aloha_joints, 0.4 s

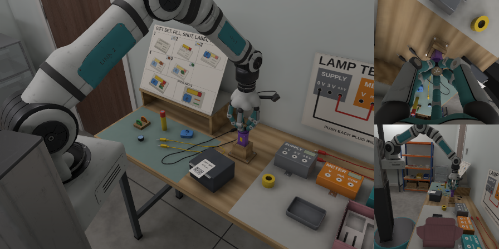R joints 32 53 81 0 46 -166, 590 -326 948, 0 0 -100, -70 72 0, 26, tips 0 -19 147, 19 -6 147, 13 17 147, -13 17 147, -20 -6 147. Torso joints 809. Camera -288 -437 1601, 75 28 -59, 31 -95 -6
[0.550, 0.929, 1.420, -0.005, 0.794, -2.892, 0.16, 0.000, -0.019, 0.147, 0.019, -0.006, 0.147, 0.013, 0.017, 0.147, -0.013, 0.017, 0.147, -0.020, -0.006, 0.147, 0.809]

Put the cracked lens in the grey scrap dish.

[0.550, 0.929, 1.421, -0.004, 0.794, -2.892, 0.05, 0.000, -0.011, 0.143, 0.007, -0.002, 0.141, 0.006, 0.008, 0.141, -0.006, 0.008, 0.141, -0.007, -0.002, 0.141, 0.809]
